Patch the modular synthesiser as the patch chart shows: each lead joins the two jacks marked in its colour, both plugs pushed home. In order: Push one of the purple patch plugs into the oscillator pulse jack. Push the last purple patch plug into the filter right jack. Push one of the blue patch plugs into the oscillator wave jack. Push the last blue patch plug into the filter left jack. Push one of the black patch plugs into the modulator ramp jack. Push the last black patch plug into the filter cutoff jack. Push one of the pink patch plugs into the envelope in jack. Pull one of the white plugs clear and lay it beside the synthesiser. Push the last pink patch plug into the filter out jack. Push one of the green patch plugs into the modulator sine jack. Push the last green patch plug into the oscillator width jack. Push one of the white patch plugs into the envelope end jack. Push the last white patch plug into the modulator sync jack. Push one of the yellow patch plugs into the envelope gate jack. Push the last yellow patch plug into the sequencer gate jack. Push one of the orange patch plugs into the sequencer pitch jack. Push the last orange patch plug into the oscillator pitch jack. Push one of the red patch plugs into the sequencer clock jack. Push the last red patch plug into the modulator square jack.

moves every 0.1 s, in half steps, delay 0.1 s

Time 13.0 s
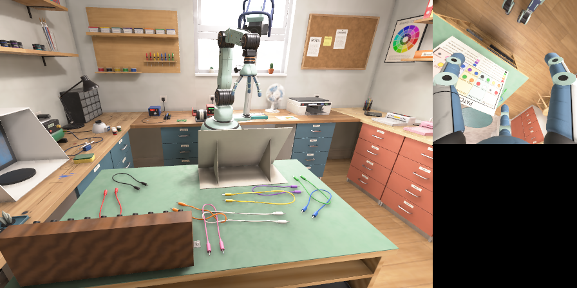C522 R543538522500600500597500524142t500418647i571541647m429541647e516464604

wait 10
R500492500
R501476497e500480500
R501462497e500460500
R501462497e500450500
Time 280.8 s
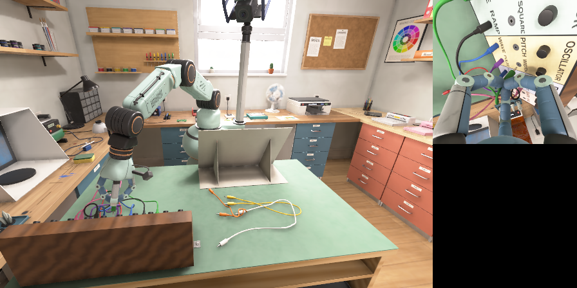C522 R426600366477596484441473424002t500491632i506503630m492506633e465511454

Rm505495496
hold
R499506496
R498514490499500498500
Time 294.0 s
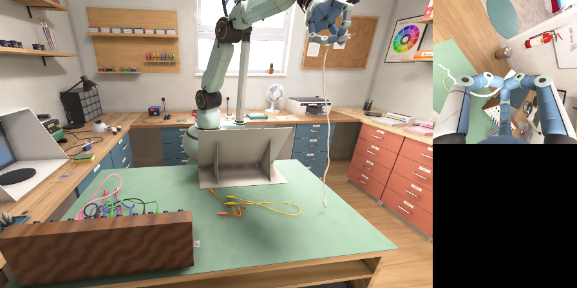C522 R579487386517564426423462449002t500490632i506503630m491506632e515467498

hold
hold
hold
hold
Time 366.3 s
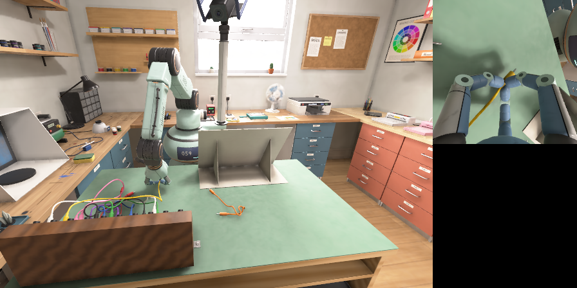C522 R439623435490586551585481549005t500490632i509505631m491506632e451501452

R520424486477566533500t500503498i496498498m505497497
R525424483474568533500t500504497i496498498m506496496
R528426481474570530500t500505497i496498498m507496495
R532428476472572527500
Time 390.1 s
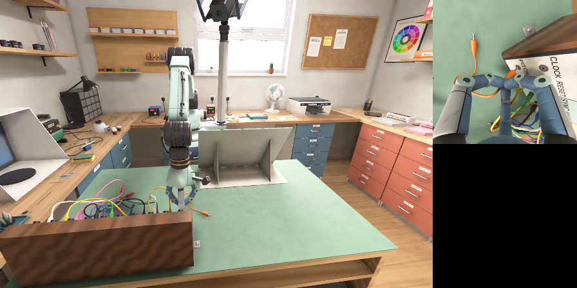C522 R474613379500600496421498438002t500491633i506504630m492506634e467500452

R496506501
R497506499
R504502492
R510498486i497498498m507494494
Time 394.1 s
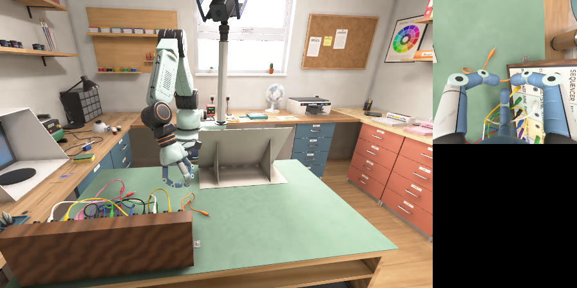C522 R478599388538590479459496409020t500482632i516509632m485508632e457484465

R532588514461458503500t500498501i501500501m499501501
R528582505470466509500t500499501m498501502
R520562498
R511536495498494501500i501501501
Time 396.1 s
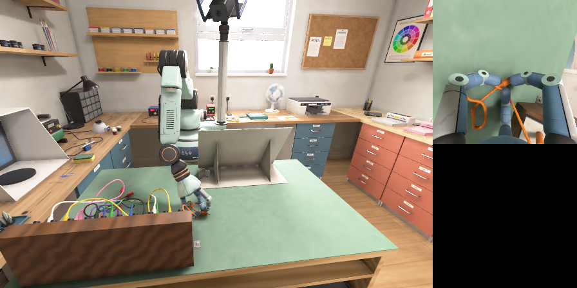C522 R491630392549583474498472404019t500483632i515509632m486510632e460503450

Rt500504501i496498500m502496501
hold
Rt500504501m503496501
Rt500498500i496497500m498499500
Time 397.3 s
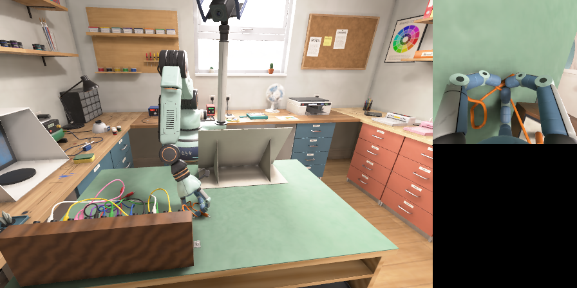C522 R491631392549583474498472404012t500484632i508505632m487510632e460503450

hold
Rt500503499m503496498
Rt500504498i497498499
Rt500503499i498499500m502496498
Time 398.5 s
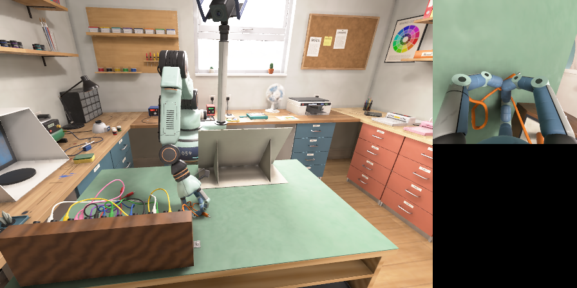C522 R491631392549583475498472404003t500487631i502501629m490509631e460503450

R502490499
R499472498497500499500i498499499m504495497
R491446497493502500500t500503499i499499499m503496498
R479426495490504500500t500501500i500500501m501498500
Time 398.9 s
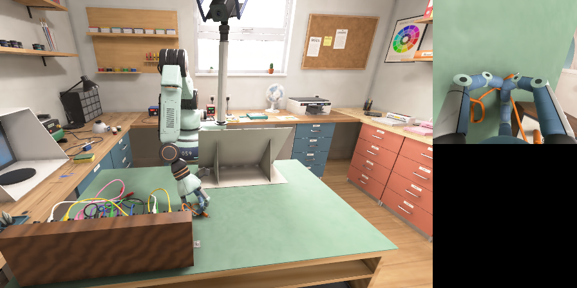C522 R491628392550583474498471404001t500488631i502501630m490506631e460501451

R465412492488506501500m501499500
R454408490488510501500t500502499i499499500m502499499
R448408488494512499500t500504501i498499502m503498501
R445412484503512498500
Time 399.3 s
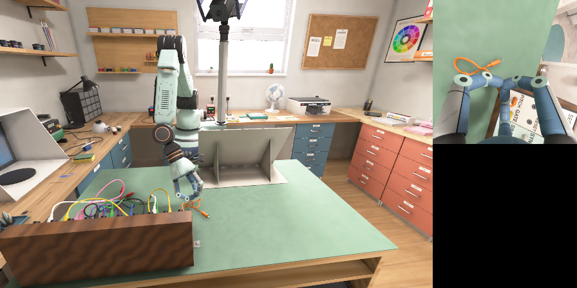C522 R484610390548580464493463407002t500488632i502501631m490506631e456488461

R442412479512514499500t500505500
R439418479521518502500t500506499i501500500m505497499
R438432477523520508500t500506498i501500499m506497499
R461464486514514510500m506497499
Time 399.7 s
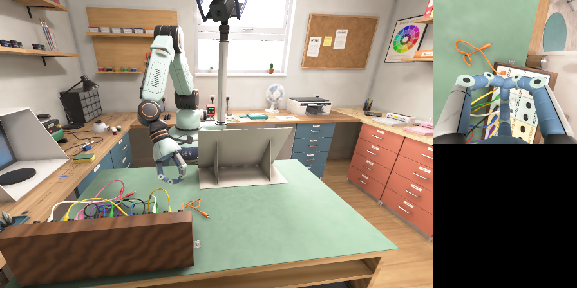C522 R471591386544583466482470406000t500490634i503502634m490505634e452479470

Rt500504497i497497497m504498497
Rm504498496
Ri497497497
Rt500503497
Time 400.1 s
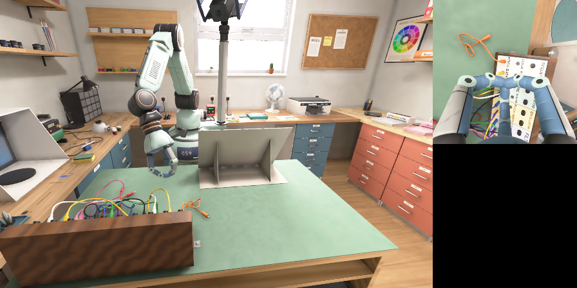C522 R466586384538587468478475406000t500492634i504504633m492504634e452478471

R507506503m503498497
R517516507504496499500
R535528515503498498500
R549542522497506495500i498498498
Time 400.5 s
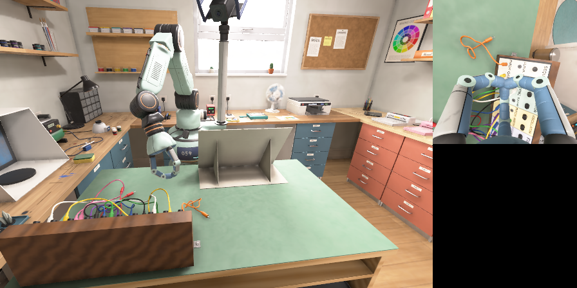C522 R469589386539587470479477405000t500492634i504503633m491504633e452478470

R558554528493512497500
R559564529494516502500t500503498
R555570527496514505500t500502498i498498498
R548576520502508506500
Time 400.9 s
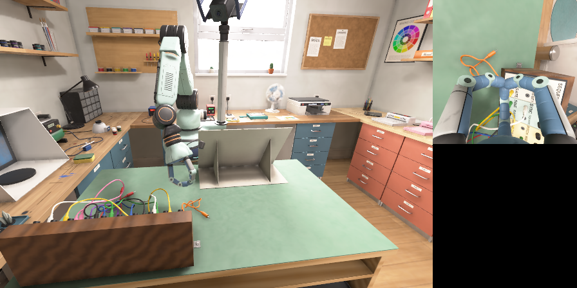C522 R481601391536586463470473408000t500492633i504504632m491504633e458480469

R542578508505502507500m503498497
R533574494505498504500
R525564487504496499500
R518546487
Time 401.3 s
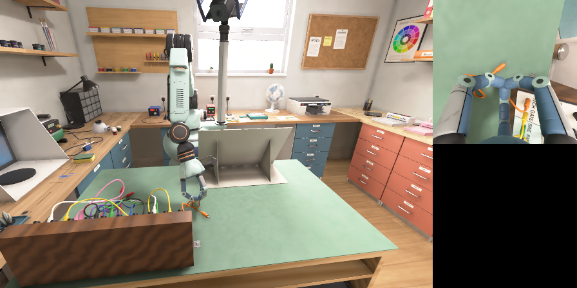C522 R490618392533588466470475408000t500492633i504503632m491504633e464488461

R510528490502498499500m503499498
Rt500505497i493495496m506497496
Rt500512491i484490487m515492487
Rt500518484i477486476m522488477
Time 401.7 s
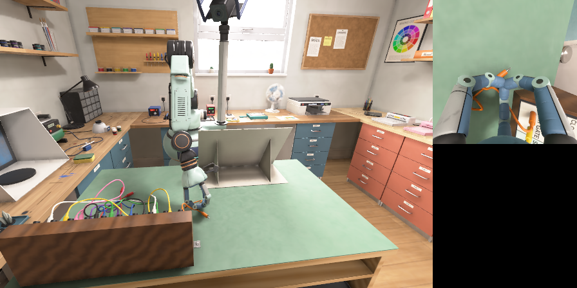C522 R492623390534588467472477407000t500492633i503503632m491503633e466494456

R500500500t500519484i476485474m523488476
Rm523489477
R502502499
R505514494500502500500t500518485i477484475m524489477
R510526490500506500500
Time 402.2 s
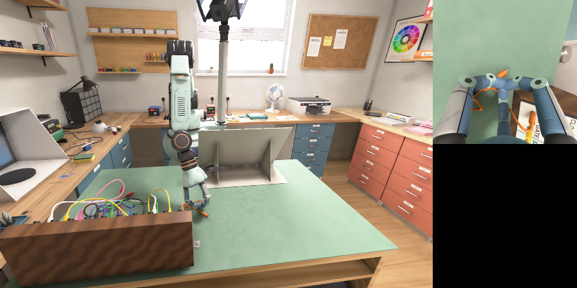C522 R492623390534588467471477407000t500494632i502504632m492501632e466494456

R512528489
R510526490500504500500
R505522494
R501518497
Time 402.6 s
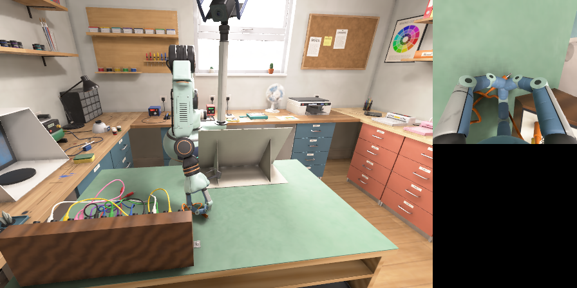C522 R494628388533588466468477408000t500494632i501503632m492501632e467499453

hold
R502514499
hold
hold
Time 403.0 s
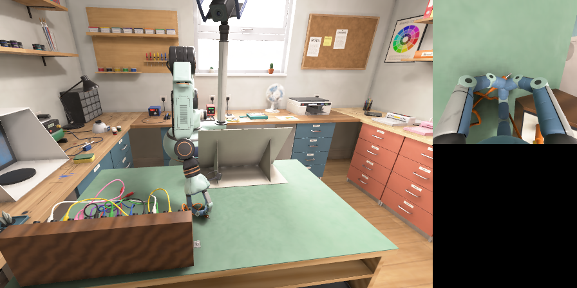C522 R494629388533588466468476408000t500494632i502504632m492501632e468499453

R512514499500494500500
R522512497500486500500
R534512493502478499500
R540510491502474499500
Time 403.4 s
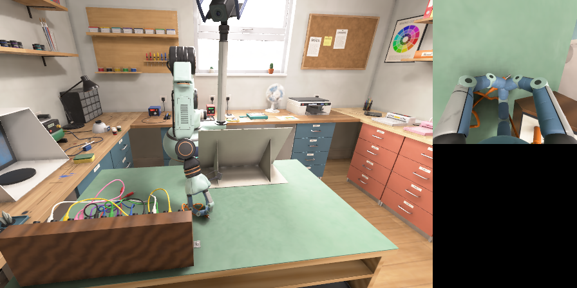C522 R496629388534588467472476407000t500494632i502504632m492501632e468500453

R544510494502472499500
R544510494500472500500
R543508495500472500500
R539498497499474498500
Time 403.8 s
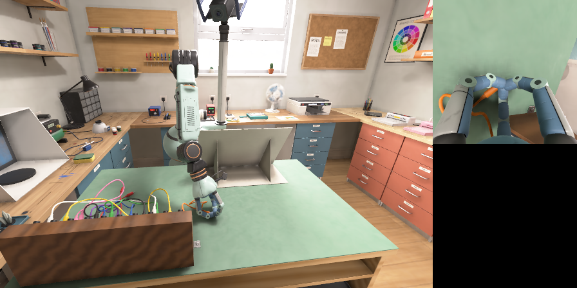C522 R504630387539589475492477403000t500494632i501504632m492501632e471503451

R537496501501478497500
R540498501502480499500i479486476
R540500501500482500500t500514488i483489481m519492482
R537500504499484498500t500510491i488492486m515494487
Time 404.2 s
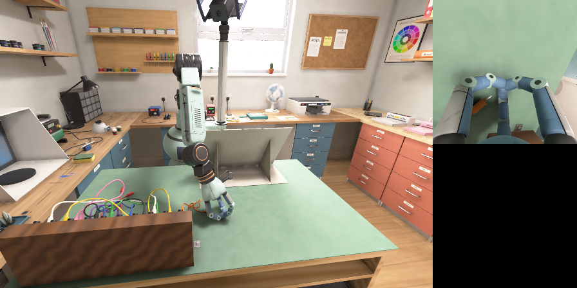C522 R513630387543588483509477403000t500494632i501504632m492501632e474506450

R538498505499486498500t500505495i493495492m509497492
R538498505500486500500t500501498i498497497m503500497
R538500505500486500500t500499499i501498499m501501499
R538502505500486500500m501500499
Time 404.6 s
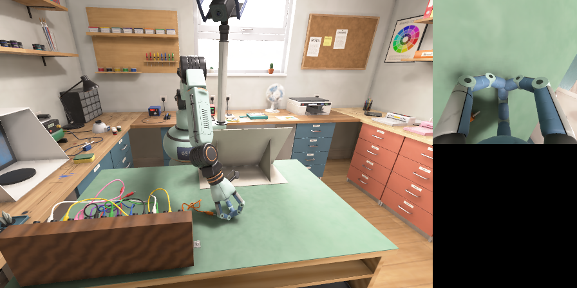C522 R521629388545588487519476405000t500493632i502504631m491502631e478508450

R538502505500486500500
R538500505500486500500t500501499
R538500505500486500500m502500499
R538500505500486500500t500501501i502500501m501501501
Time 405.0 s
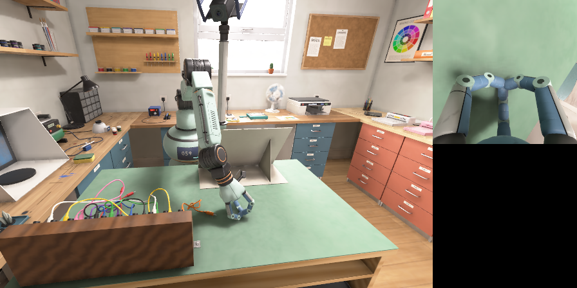C522 R529630389546588492530477407000t500491632i504504631m490502632e482510450

R539500507500484500500
R538500505500486500500i501500501m502500501
R535500505500488500500t500502500
R531500506501488497500m503499499
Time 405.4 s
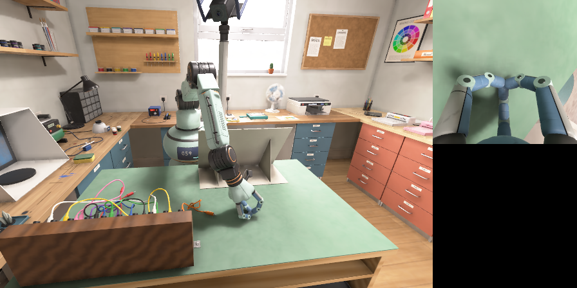C522 R538630391546589497540477411001t500491633i505505632m491503633e486513450

R518502502t500501498i499499498m502499497
R506500501500498500500i499498498
Rt500501498
R500500500
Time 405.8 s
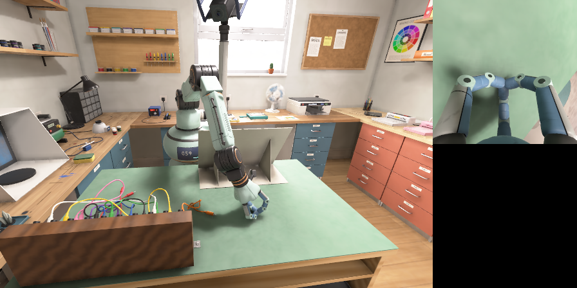C522 R542630392547588500544477413000t500492632i505505632m491502632e488515450

R500500500m502499499
R500492500i499498499
R500482500
R497476499i500499500m501499500
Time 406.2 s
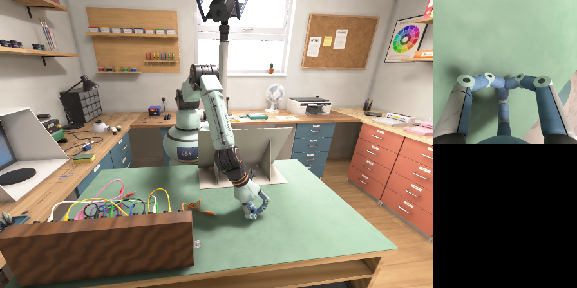C522 R542629392547588500544476413000t500492632i505504631m491502632e488514450

R493470500t500495500i505502501m497502500
R487462499t500492500i509504501m494504500
R483454500m495504501
R486460500t500494501i507504501m494504501
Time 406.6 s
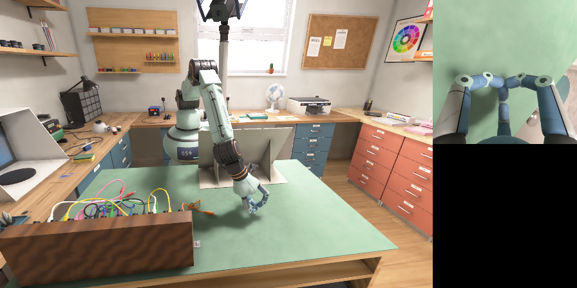C522 R540622392547588500544476413007t500487632i509506632m489503632e487509452

R488472501
R493486500t500498500i502501500m498502500
R497494499m500502500
hold
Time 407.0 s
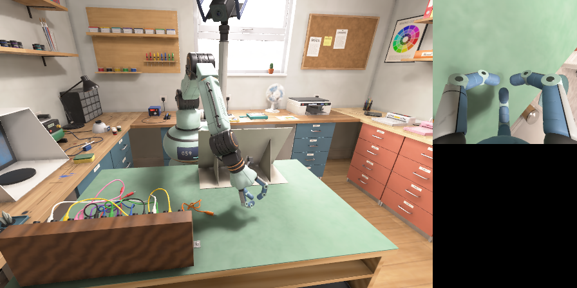C522 R538616392547588500544476413020t500482633i515509633m483507633e485504454

hold
R479502498502504499500
R455504495502508499500
R428506491501518494500
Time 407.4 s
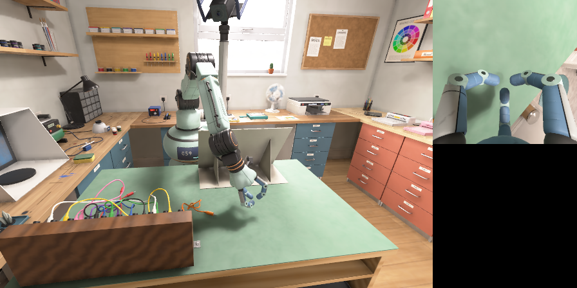C522 R536616391547588500543477413020t500482632i515509633m484509633e484504453

R408508491499528488500
R398510493495532486500
R397510496495534489500
R402514502495532493500
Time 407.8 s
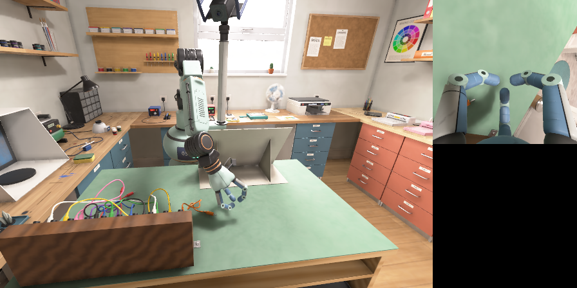C522 R518617389553584490525473407020t500482632i515509633m484509633e473500453

R410514507496530498500
R435512511500520500500
R458510512504510502500
R480506506504504502500
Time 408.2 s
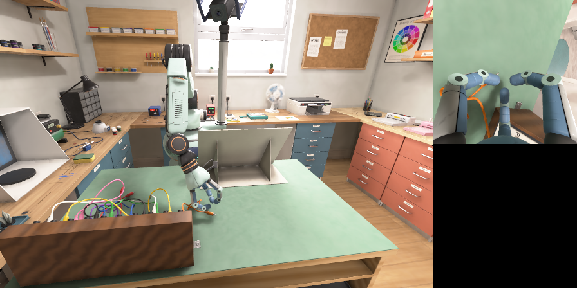C522 R499620390552582477504471404020t500482632i515509633m484509633e463497454

hold
R500502500500500500500
hold
hold
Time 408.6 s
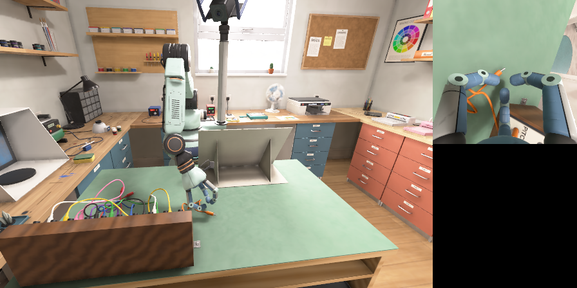C522 R497621391551583477502472404020t500482632i515509633m484509633e462497454

R504512502502504503500
R505526504503508508500
R504532502503508508500
R501530502
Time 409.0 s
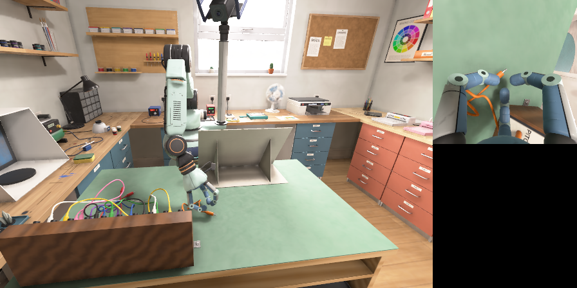C522 R497623391548584477500473404020t500482632i515509633m484509633e463498453

R501526502501502502500
R498526501
R495522503
R491514504
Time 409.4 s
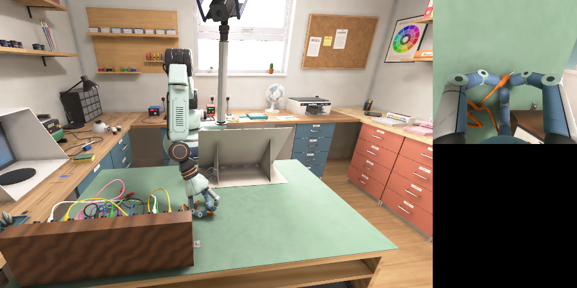C522 R497630391546586477499474403020t500482632i515509633m484509633e465502451

R492508506
R495506503t500500501
hold
hold
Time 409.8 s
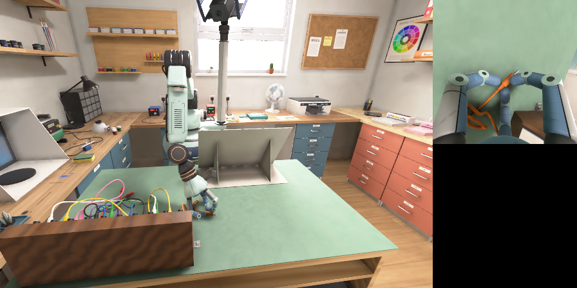C522 R496631392546586477498474403019t500483632i515509633m485509632e464503451

Rt500504501i496497500m503497500
hold
Rt500504500i496497500m504497500
Rt500504500i500501500m504497500
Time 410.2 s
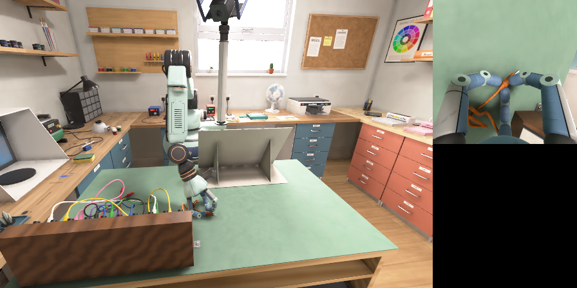C522 R496631392546586477498475403014t500486633i514508633m487508632e464503451

Rt500504500i500501500m499500500
Rt500504500m499500500
Rt500500499i499500500m501499500
Rt500502498i495497498m505496498
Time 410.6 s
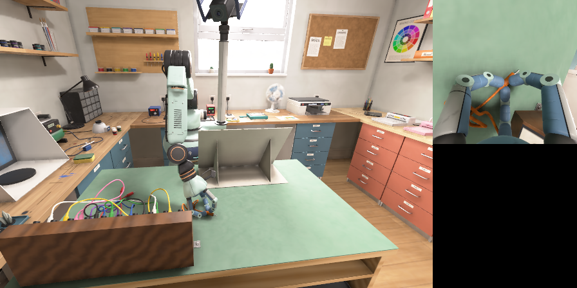C522 R496631392546586476499474403011t500490633i514508632m488508632e464503450

Rm506496497
Rt500503498
Ri495498498
Ri496498498m506496496
Rm505496497
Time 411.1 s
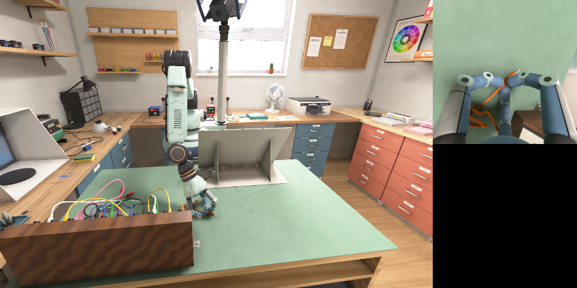C522 R496631392546586476499474403009t500489632i512507631m489507633e464503450

hold
Rt500504497i497498499m506496496
R502494499t500505497i496498499m507495495
R500480500497500499500i496498499
